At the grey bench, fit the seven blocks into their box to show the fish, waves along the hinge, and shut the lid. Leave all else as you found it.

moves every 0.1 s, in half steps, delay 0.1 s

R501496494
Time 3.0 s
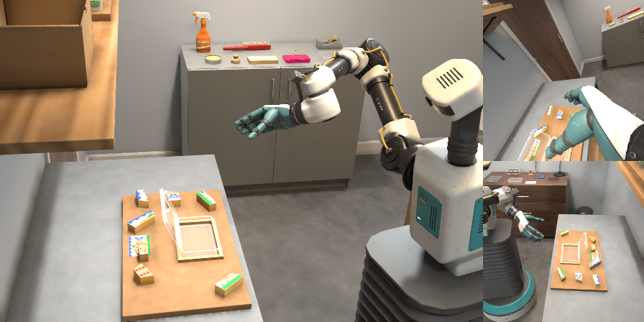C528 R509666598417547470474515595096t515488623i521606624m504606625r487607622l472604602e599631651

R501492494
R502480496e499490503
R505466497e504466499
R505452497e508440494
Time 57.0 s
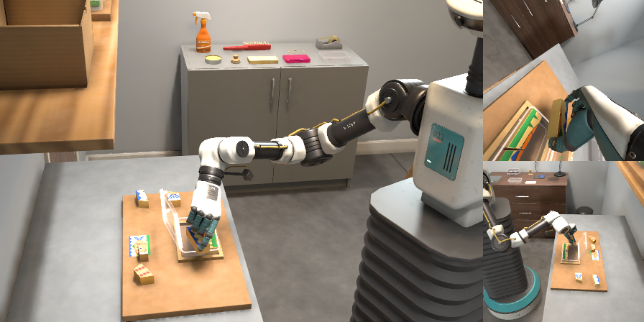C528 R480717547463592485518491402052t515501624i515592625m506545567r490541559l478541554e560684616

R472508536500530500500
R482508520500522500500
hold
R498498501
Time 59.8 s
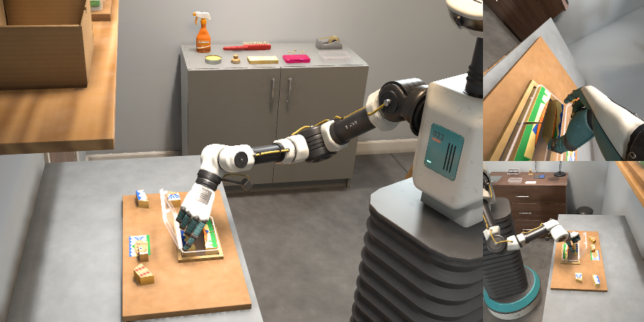C528 R474725555459591492498490400058t515497624i515596625m506545567r490541559l478541554e563685618

Rm500500505r500498503
Rm500500504r500499503l500500502
hold
Rm500500502r500500502l500500502
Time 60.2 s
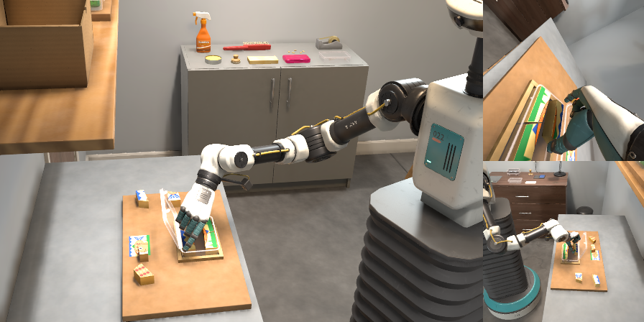C528 R474725555459591492498490400061t515495624i515598625m506544573r490539563l478540557e563685618

Rr500501502l501499503
Rr500501502
Rl500499501
R503492501
R505486507
R508482512499506498500t500511500i500489500
R510482515499516496500t500506501i500495501m500500499r500500499l501500499
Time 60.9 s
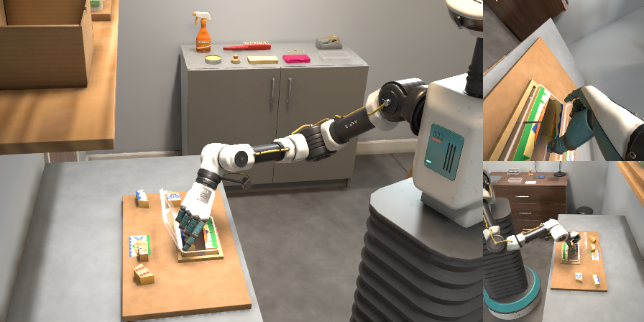C528 R474724556459591492498490400061t515495624i515598625m506544574r490540566l478539560e563684619

R512486518499526491500t500504500i500497500m500499500r499500500l501500500
R509488520499536488500t500501500i500500499
R508490522498540487500t500505500i500494500m500500499r500500499l500500499
R508490522498542487500t500503500i500497500m500501500r500500501l500500501
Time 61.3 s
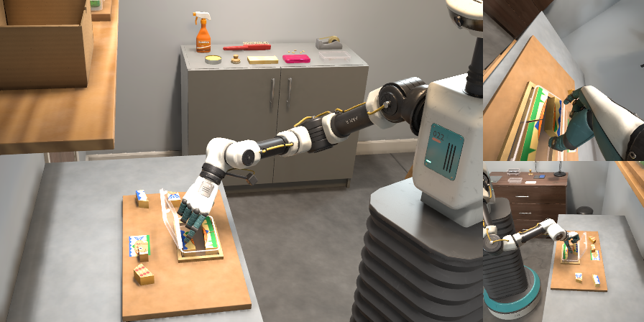C528 R476722560463593498482490402050t515502625i515592625m506543574r490540566l479539559e565680625

R507490524498542487500t500503500i500496500r501500500l500500501
R505492525497542488500t500505500i500494500m500500498r500501498l500500498
R503492525495540489500t500501500i500498500m500499500r500501500l501500500
R504494527494542487500i500501500m500500501r500500501
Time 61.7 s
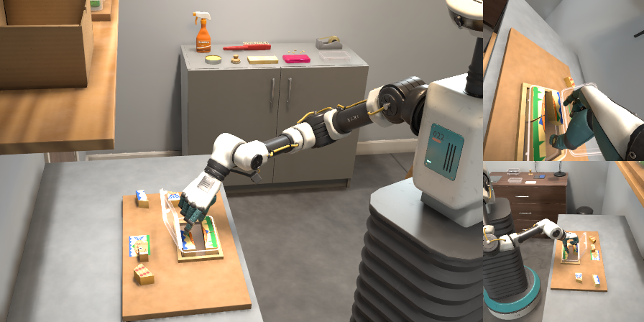C528 R477720565471596505455491411043t515507625i515586625m506544573r490540565l479539559e567677628

R504492527494542487500i500503500l500500501
R502494528492542488500
R500494529492540491500
R499494530490542490500
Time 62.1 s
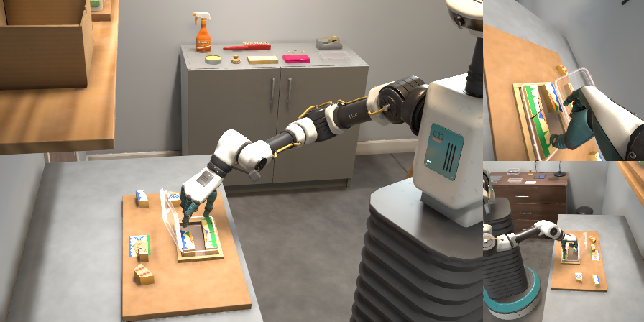C528 R477720570481598507432492427043t515507625i515587625m506544574r490540566l479539559e568674632

R497494531490542490500
R495494532489542491500
R494496533490542492500
R493494532490542492500
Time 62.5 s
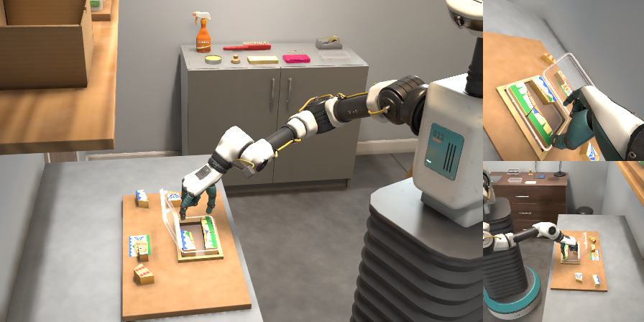C528 R477719577489599505414493449044t515507625i515587625m506544574r490540566l479539559e567668635

R493496532488542494500
R491496533488542496500
R489496534488540496500
R487496533488540496500
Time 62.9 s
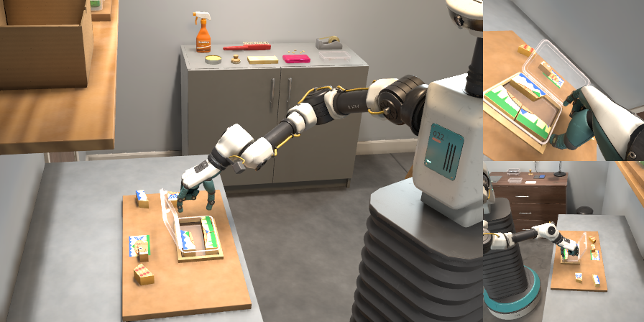C528 R476719583494600499403494475044t515507625i515587625m506544574r490540566l479539559e567662638

R484496533486542497500
R483498531486542497500
R481496532487542499500
R478496532486542500500
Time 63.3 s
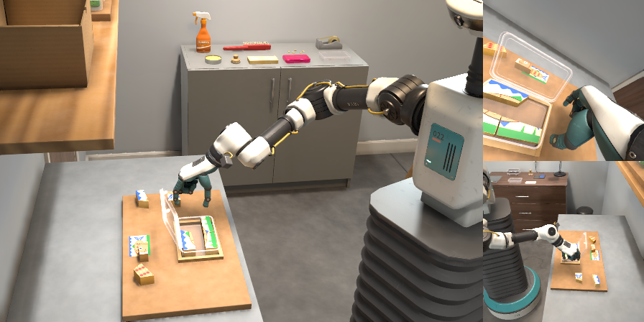C528 R473719589494599492400495503044t515507625i515587625m506544574r490540566l479539559e566659639

R477496530487542502500
R477496530487542502500
R476496529488542503500
R473498528489542505500
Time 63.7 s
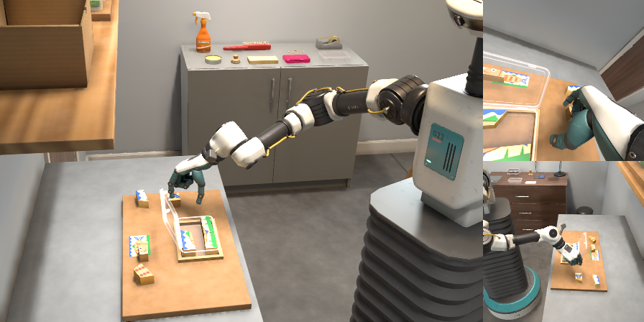C528 R468718595491598484405496531044t515507625i515587625m506544574r490540566l479539559e566664637

R469498526489542505500
R468498524487540506500
R467498523488540508500
R467500523488542508500
